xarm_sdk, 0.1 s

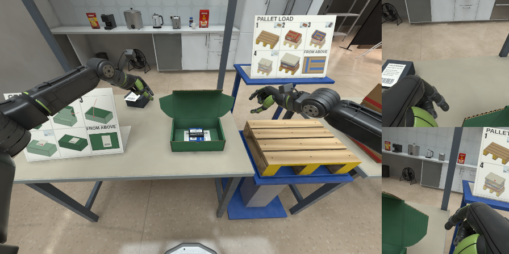R 596 -259 220, 33 49 -81, 94 -11 32, 31, tips 15 19 124, 15 87 125, 6 43 74, -10 40 66, -21 39 60. L 678 181 219, 3 -59 -81, -98 -18 10, 18, tips 15 -24 124, 15 -70 126, 6 -44 74, -10 -40 66, -22 -39 60. Base. Head 0 43. Camera 105 -1 556, 73 0 -68, 0 -100 0
right.set_servo_cartesian([596.4, -258.6, 220.2, 158.6, -29.5, 94.4])
right.set_gripper_position(271)
right.move_thumb(14.7, 19.5, 124.2)
right.move_index(15.3, 86.8, 125.3)
right.move_middle(6.4, 43.3, 74.4)
right.move_ring(-9.9, 40.2, 66.4)
right.move_little(-21.4, 39.0, 59.9)
left.set_servo_cartesian([678.5, 180.9, 219.3, 173.0, -35.3, -75.4])
left.set_gripper_position(159)
left.move_thumb(14.6, -23.7, 124.3)
left.move_index(15.3, -69.7, 125.8)
left.move_middle(6.3, -43.6, 74.4)
left.move_ring(-10.1, -40.4, 66.2)
left.move_little(-21.7, -39.2, 59.8)
base.move(0.0, 0.0, 0.0)
head.move(-0.1, 42.9)

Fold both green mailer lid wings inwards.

right.set_servo_cartesian([639.1, -253.9, 216.2, 172.6, -32.6, 86.1])
right.set_gripper_position(215)
right.move_thumb(15.2, 20.3, 124.3)
right.move_index(14.3, 74.8, 125.3)
right.move_middle(6.4, 43.2, 74.7)
right.move_ring(-9.9, 40.9, 65.9)
right.move_little(-21.1, 38.8, 60.3)
left.set_servo_cartesian([678.9, 181.0, 219.0, 173.0, -35.3, -75.4])
left.set_gripper_position(158)
left.move_thumb(14.7, -23.8, 124.7)
left.move_index(15.1, -69.7, 125.8)
left.move_middle(6.1, -43.6, 73.8)
left.move_little(-21.5, -39.2, 59.9)
base.move(0.0, -0.1, 0.0)
head.move(0.0, 42.9)
